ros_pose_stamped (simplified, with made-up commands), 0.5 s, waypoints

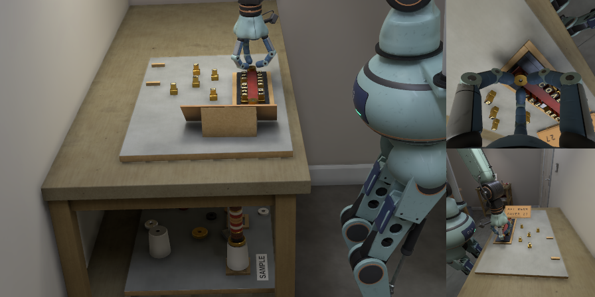R 373 -112 56, 1 0 -100, -25 97 0, 24, tips 0 -20 132, 18 10 132, -18 10 132. Base. Camera 390 1538 722, 4 -87 -49, -100 -2 -4
pose: {position: {x: 0.3731, y: -0.1125, z: 0.0556}, orientation: {x: -0.126, y: 0.992, z: -0.001, w: 0.004}}
gripper: {position: 0.0244}
thumb: {thumb_x: 0.0000, thumb_y: -0.0201, thumb_z: 0.1325}
index: {index_x: 0.0177, index_y: 0.0097, index_z: 0.1322}
middle: {middle_x: -0.0175, middle_y: 0.0103, middle_z: 0.1324}
base: {forward: 0.0000, left: 0.0000, turn_left: 0.000}

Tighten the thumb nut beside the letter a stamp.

pose: {position: {x: 0.3733, y: -0.1125, z: 0.0515}, orientation: {x: -0.484, y: 0.875, z: -0.005, w: 0.004}}
gripper: {position: 0.0194}
thumb: {thumb_x: 0.0000, thumb_y: -0.0151, thumb_z: 0.1325}
index: {index_x: 0.0137, index_y: 0.0077, index_z: 0.1322}
middle: {middle_x: -0.0135, middle_y: 0.0073, middle_z: 0.1324}
base: {forward: 0.0001, left: 0.0000, turn_left: 0.000}
